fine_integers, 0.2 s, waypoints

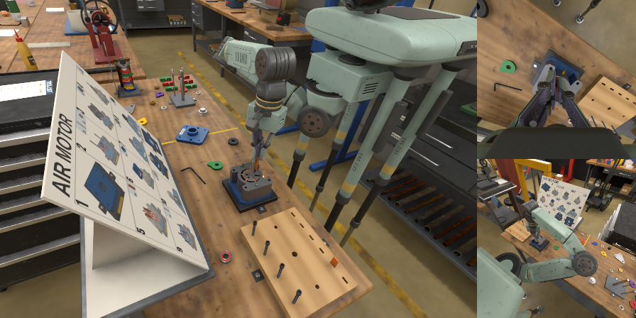R 487 68 104, 0 0 -100, -49 87 0, 3. Base. Camera 812 504 524, -39 -66 -64, -89 46 7
48690,6787,10354,-7993,30343,-19,265,0,0,0

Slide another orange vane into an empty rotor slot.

49290,7188,9954,-7999,30347,-22,0,-12,-37,-2
